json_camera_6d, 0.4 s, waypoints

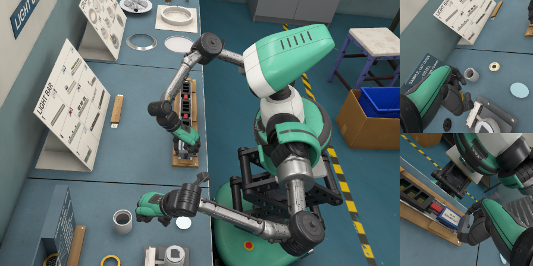R -49 67 1391, -11 77 63, 99 7 9, 30, tips 15 15 124, 15 77 125, 6 45 62, -10 42 56, -22 42 51. L -127 240 1074, -11 71 69, 83 45 -32, 11, tips 17 -29 106, 18 -65 108, 7 -44 74, -10 -40 66, -21 -39 59. Base. Camera 1852, 12 -71 -69
{"right": {"position": [-0.049, 0.067, 1.391], "rotation": [-0.028, -0.637, 0.771, 0.993, 0.068, 0.092], "gripper": 0.030, "thumb": [0.015, 0.015, 0.124], "index": [0.015, 0.077, 0.125], "middle": [0.006, 0.045, 0.062], "ring": [-0.010, 0.042, 0.056], "little": [-0.022, 0.042, 0.051]}, "left": {"position": [-0.127, 0.240, 1.074], "rotation": [0.541, -0.540, 0.644, 0.833, 0.449, -0.323], "gripper": 0.011, "thumb": [0.017, -0.029, 0.106], "index": [0.018, -0.065, 0.108], "middle": [0.007, -0.044, 0.074], "ring": [-0.010, -0.040, 0.066], "little": [-0.021, -0.039, 0.059]}, "base": [0.000, 0.000, 0.000]}

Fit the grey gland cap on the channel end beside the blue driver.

{"right": {"position": [-0.049, 0.074, 1.398], "rotation": [-0.027, -0.646, 0.763, 0.993, 0.068, 0.093], "gripper": 0.015, "thumb": [0.016, 0.034, 0.121], "index": [0.017, 0.058, 0.122], "middle": [0.006, 0.045, 0.062], "ring": [-0.011, 0.043, 0.056], "little": [-0.022, 0.042, 0.050]}, "left": {"position": [-0.127, 0.240, 1.074], "rotation": [0.548, -0.540, 0.639, 0.828, 0.457, -0.325], "gripper": 0.010, "thumb": [0.017, -0.029, 0.106], "index": [0.017, -0.065, 0.107], "middle": [0.007, -0.044, 0.074], "ring": [-0.010, -0.040, 0.066], "little": [-0.021, -0.039, 0.060]}, "base": [0.000, 0.000, 0.000]}
